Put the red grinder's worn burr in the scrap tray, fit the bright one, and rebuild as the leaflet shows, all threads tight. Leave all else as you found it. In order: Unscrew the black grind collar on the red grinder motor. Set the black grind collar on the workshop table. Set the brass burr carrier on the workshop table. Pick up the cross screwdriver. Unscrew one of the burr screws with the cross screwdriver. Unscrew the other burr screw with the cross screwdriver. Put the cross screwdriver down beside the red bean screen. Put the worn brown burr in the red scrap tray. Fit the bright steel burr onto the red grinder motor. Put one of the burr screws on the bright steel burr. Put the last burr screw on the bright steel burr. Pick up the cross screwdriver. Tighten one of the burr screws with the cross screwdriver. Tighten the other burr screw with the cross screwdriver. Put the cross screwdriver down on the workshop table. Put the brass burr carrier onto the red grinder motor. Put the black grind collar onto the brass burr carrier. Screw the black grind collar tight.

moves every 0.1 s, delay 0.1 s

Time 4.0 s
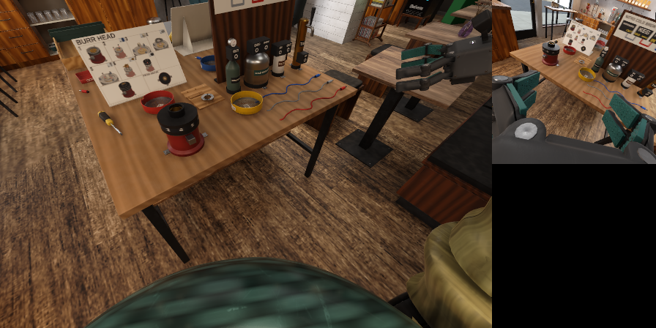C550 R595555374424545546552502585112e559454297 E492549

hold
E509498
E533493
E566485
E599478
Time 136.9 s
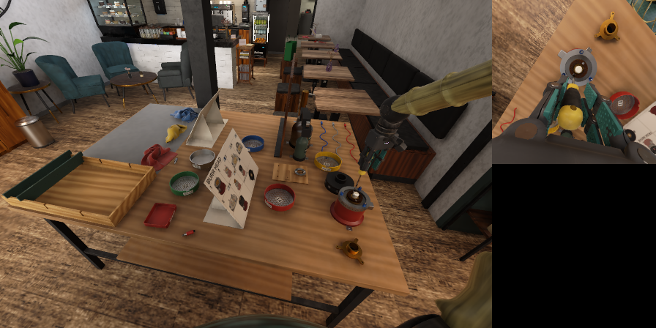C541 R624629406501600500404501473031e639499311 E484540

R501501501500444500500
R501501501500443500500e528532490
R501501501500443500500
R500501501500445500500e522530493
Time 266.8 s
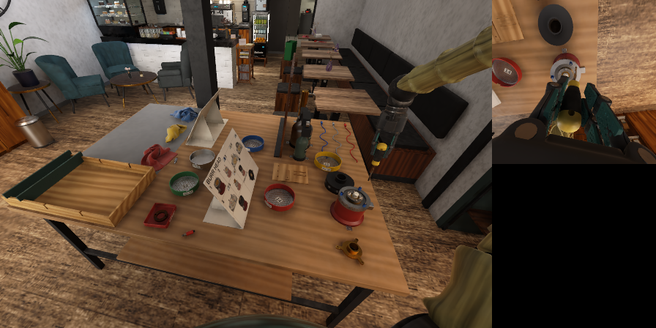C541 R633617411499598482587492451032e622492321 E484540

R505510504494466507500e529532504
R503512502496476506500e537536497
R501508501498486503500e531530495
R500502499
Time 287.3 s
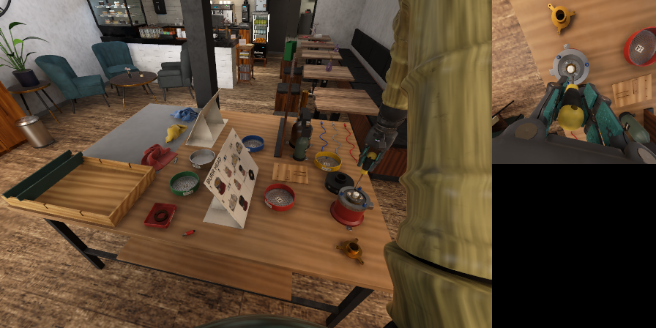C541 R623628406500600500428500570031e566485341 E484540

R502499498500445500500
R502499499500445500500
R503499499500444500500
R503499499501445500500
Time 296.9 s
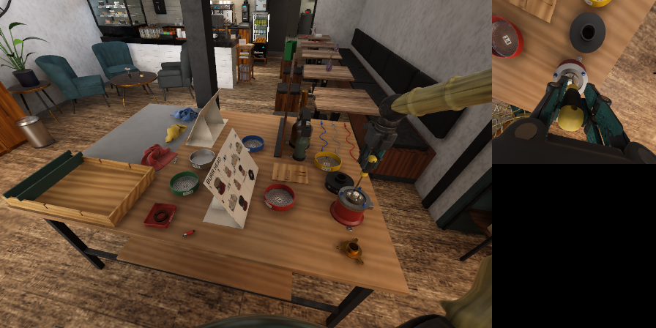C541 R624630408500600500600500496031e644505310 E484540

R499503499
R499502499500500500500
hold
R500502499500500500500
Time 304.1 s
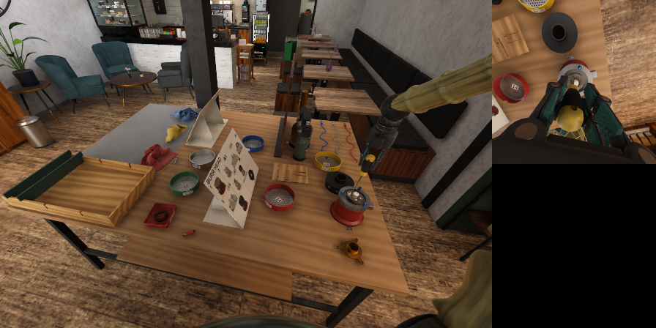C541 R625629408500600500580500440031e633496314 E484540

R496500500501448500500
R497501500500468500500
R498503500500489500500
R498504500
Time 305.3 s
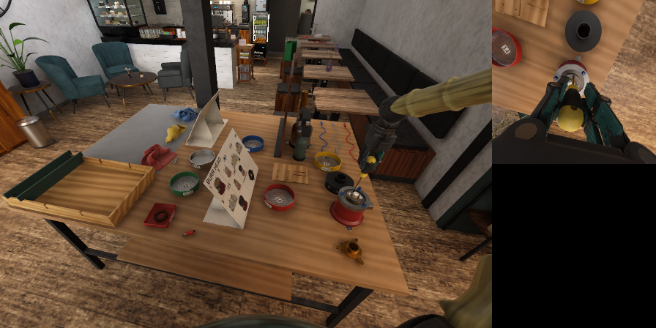C541 R624631409499600500597501474031e643504311 E484540

R501502498499554499500
R501502497499554499500
R502502496499555499500
R502502496499554500500
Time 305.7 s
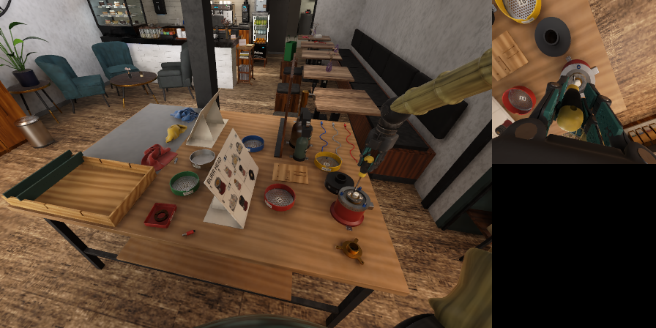C541 R626631408499600501548501412031e630494317 E484540

R501502496499554500500
R500502496498554499500
R499502496498554499500
R498502496498555499500
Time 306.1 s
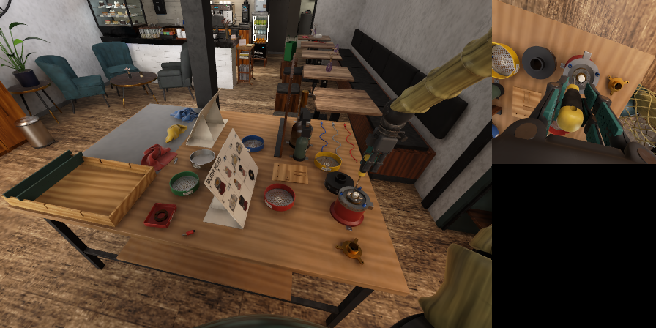C541 R626631406499600501470501405031e615487322 E484540

R498502496498554499500
R497502496498554500500
R496502497498554500500
R496502497498554500500
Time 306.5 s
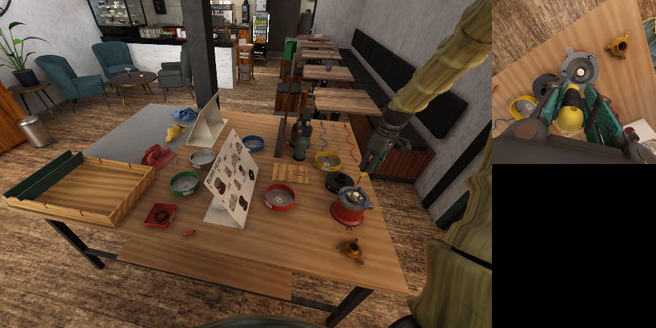C541 R625631405499600502410500457031e598483329 E484540

R496502498498554500500
R495502499498554500500
R495502500498554500500
R496502500498554500500
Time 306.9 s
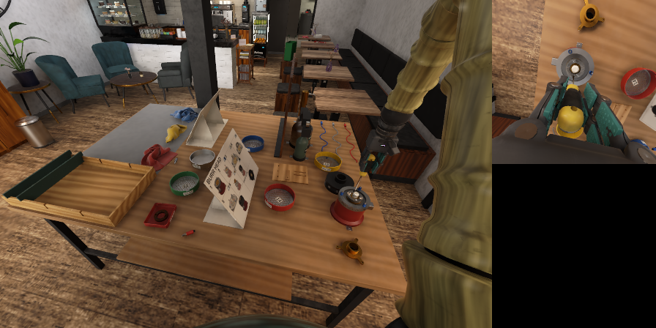C541 R624631405499600501406499535031e580483336 E484540

R496502501498554500500e453515523
R497502502498554500500e453518523
R497502502498551500500
R498502501499532500500
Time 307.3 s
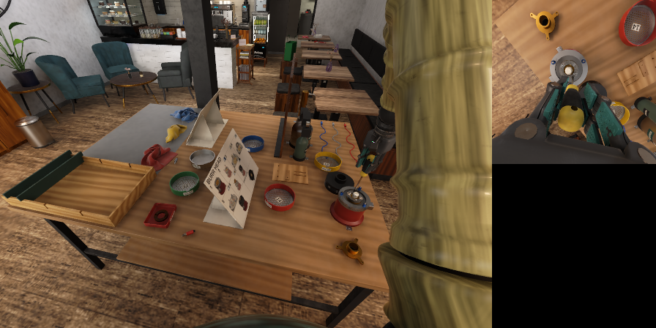C541 R623631406499600501459498591031e563488344 E484540

R499502500499512499500
R500502499499503500500
hold
R500502500499503500500
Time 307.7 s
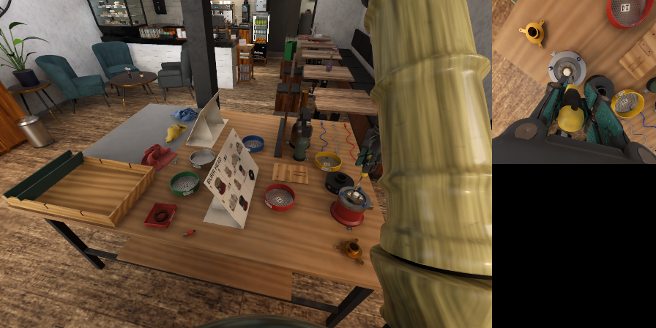C541 R622631406500600501477499597031e556491347 E484540

R499502501499515500500
R499502502499527500500
R499502503499532500500e473518514
R499502503499534500500
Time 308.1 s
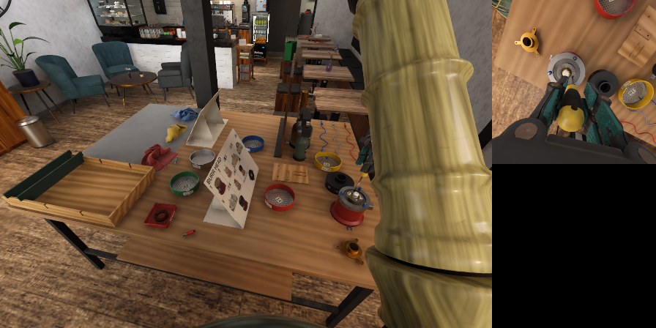C541 R622631407499600501496499600031e553493349 E484540

R500502502499534500500
R500502501499532500500
R501502500500521500500
R500502499500509500500
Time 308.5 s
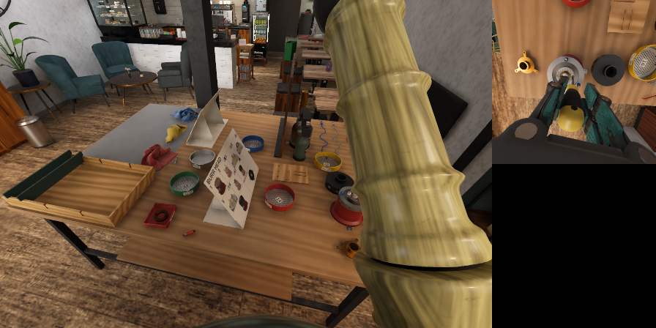C541 R622630408500600500545500590031e544499353 E484540

hold
hold
R500498500
R500494499499500500500
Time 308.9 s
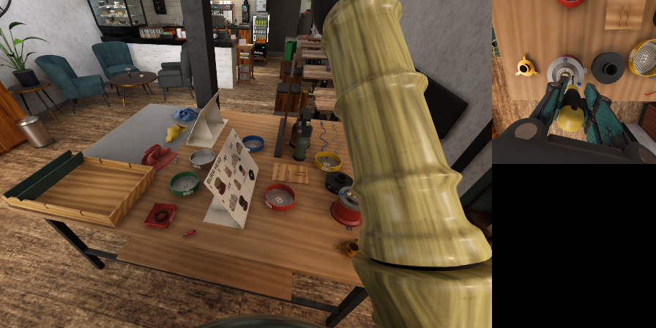C541 R623630408500600501547499588031e543500353 E484540

R500491499499489500500
R499489498500474499500
R498489497501458499500e520479485
R498492496500447500500e529476482
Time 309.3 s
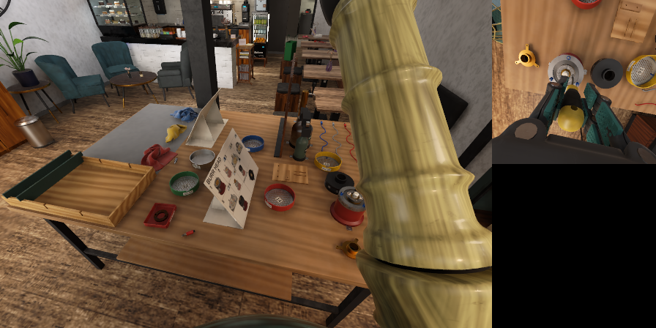C541 R623628408500600500529500596031e545497351 E484540

R500493496500444500500e535475479
R500494495500444500500
R498493493500443500500
R497493493500443500500
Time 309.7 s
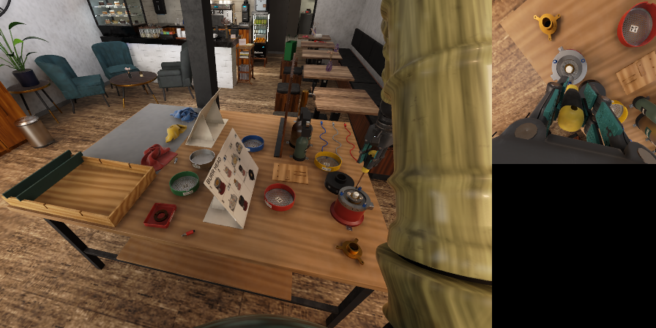C541 R622625405500600500441500581031e559486342 E484540

R497494492500443500500
R498495492500444500500
R498496491500444500500
R498496491500444500500e537491476
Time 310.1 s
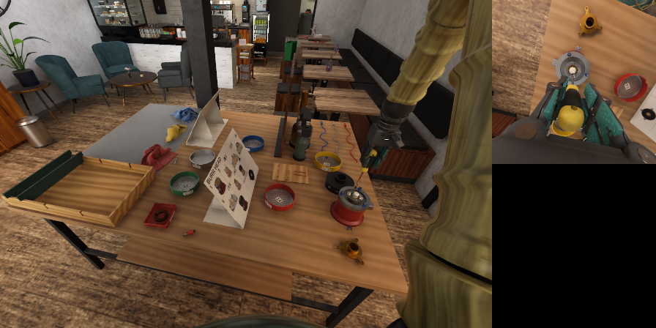C541 R621623402500600500400500508031e577478331 E484540

R497496490500443500500e538494476
R497496490500444499500
R498497491500444500500
R498498491500444500500
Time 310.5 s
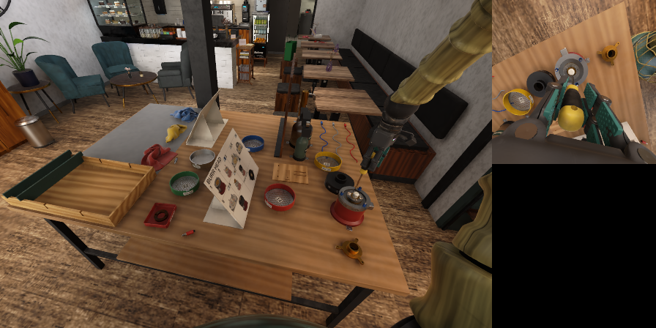C541 R621622398500600500429500430031e594475321 E484540

R498498491500444500500
R498498491500444500500
R498498492500443500500
R498499492500443500500
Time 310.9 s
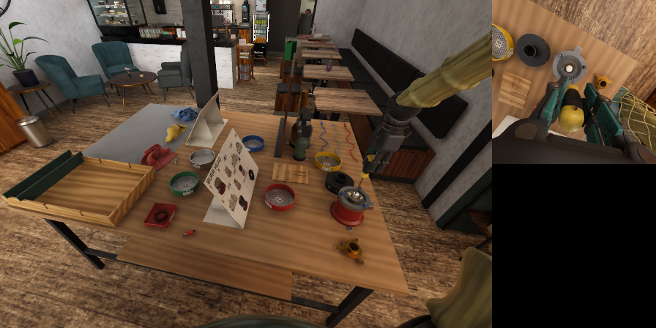C541 R620621395500600500506500400031e614478310 E484540

R498499494500444500500
R499499495500445500500
R499499496500447500500
R499499496500450500500e522514490
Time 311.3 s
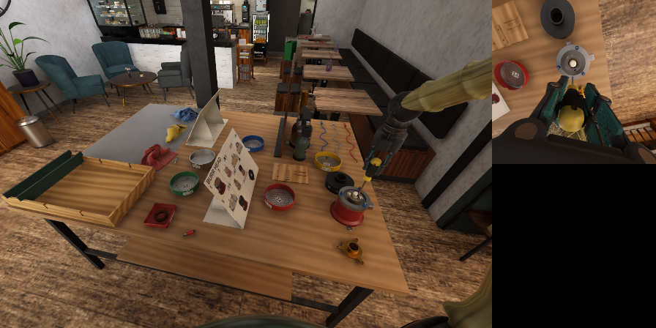C541 R620621392500600500579500438031e633486301 E484540

R498499498500457500500e505503497
R497499499500466500500e499499500
R497499499500479500500
R498498499500491500500
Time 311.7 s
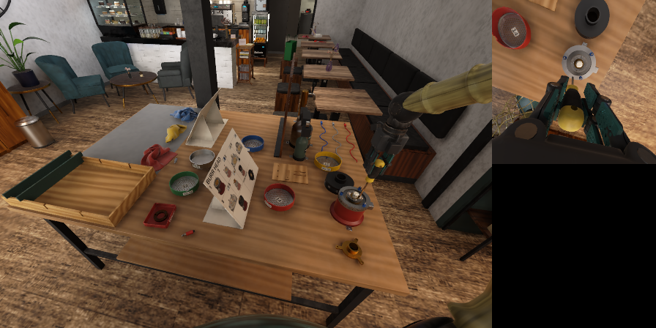C541 R619621391499600500600501493031e638489298 E484540

hold
hold
hold
hold
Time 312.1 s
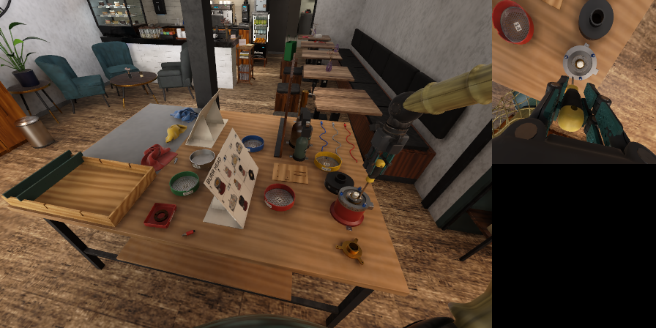C541 R619621391499600500600501497031e639490298 E484540

R499498499500500499500
R498498499
hold
hold
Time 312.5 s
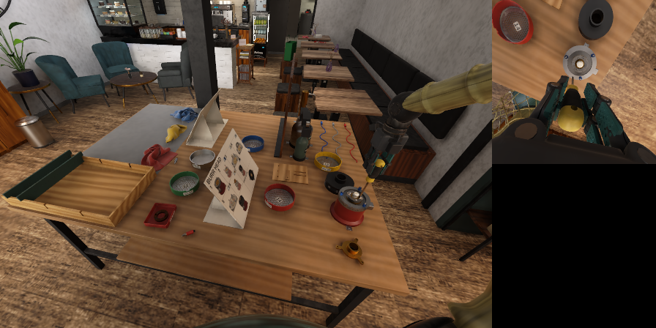C541 R619621392500600500600500497031e639490298 E484540

R500499499
hold
R500500501
R502505506
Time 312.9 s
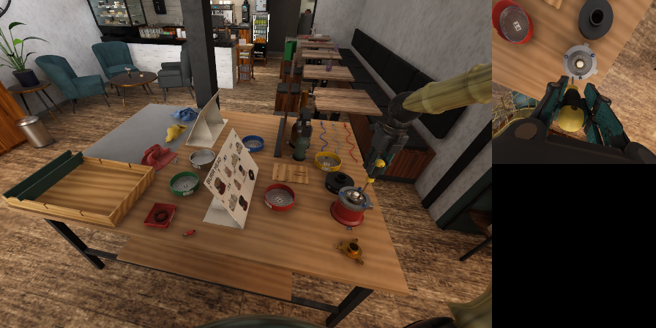C541 R619621391500600500600500497031e639490298 E484540

R504509510
R505511511
R504510510
R501509505
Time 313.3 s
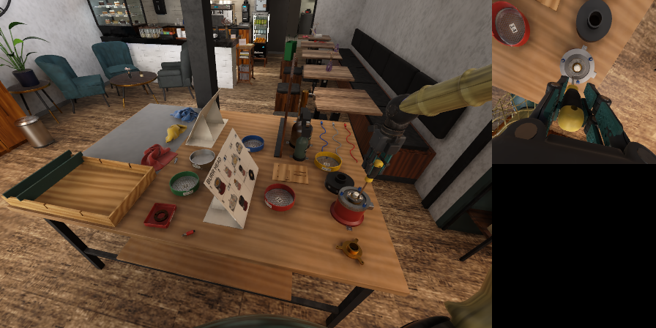C541 R621624395500600499600500497031e639493302 E484540

R499507501
hold
hold
hold
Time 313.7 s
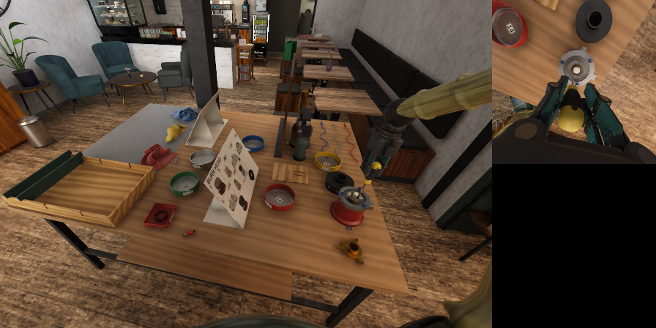C541 R621628396500600500600500497031e640495304 E484540

hold
R500502499
R500504499
R500505499
R499504500
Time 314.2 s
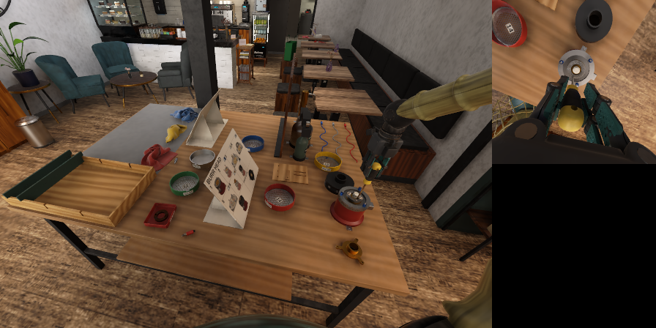C541 R622629396500600500600500497031e640495305 E484540

R499502500
R499502499
hold
hold
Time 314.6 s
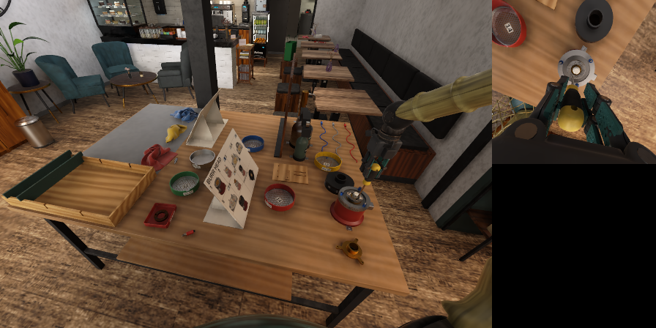C541 R622630396500600500600500497031e640495306 E484540

hold
R501502499500522500500
R502501498500544500500
R502501497500553500500
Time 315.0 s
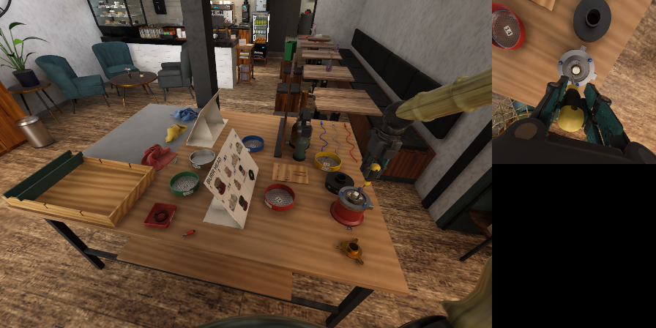C541 R621630396500600500600500493031e637494306 E484540

R502501496499553499500
R502501496499553499500e457479520
R501501496499553499500e455481521
R501502496498553499500e455485521
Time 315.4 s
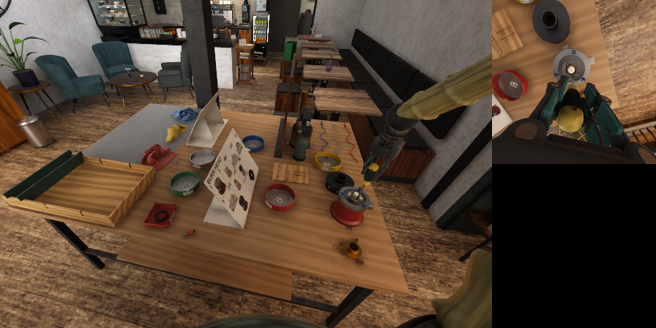C541 R623630395499600501566501425031e623485312 E484540

R500501495498553499500e455487521
R499501495498553499500e456490521
R498501495498552500500e455492521
R497501495498552500500e456495521
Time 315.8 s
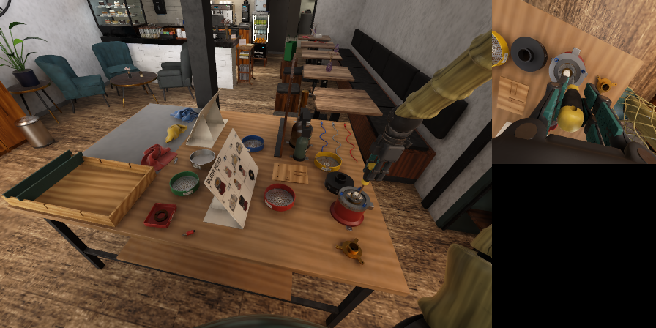C541 R623630394500600502481502402031e606479319 E484540

R496501496498553500500e457497521
R496501496498553500500e457500521
R496501497498552501500e458503521
R495501498498552501500
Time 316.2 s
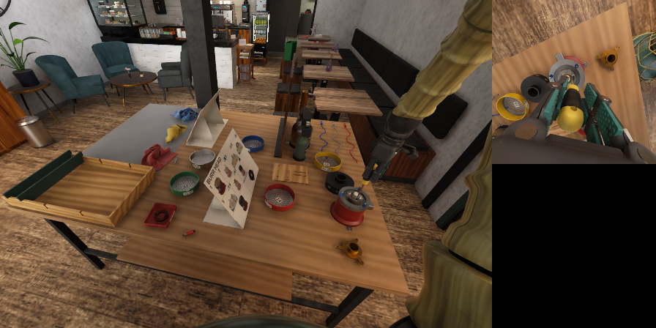C541 R622630392500600502416501445031e588477326 E484540

R494501499498549500500
R496501499498530500500
R497501499499510500500
hold
